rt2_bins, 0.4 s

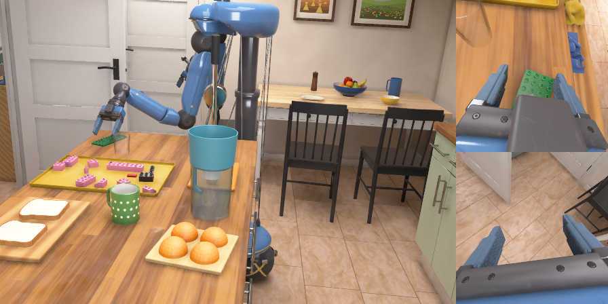R 311 -541 100, 43 -60 -68, -54 -77 34, 94. L 439 520 52, 10 74 -67, 99 -14 0, 75. Base. Camera -237 2289 599, 8 -95 -32, -99 -10 5

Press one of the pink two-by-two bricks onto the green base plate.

0 128 128 128 128 128 128 0 133 196 131 127 128 180 122 128 128 128
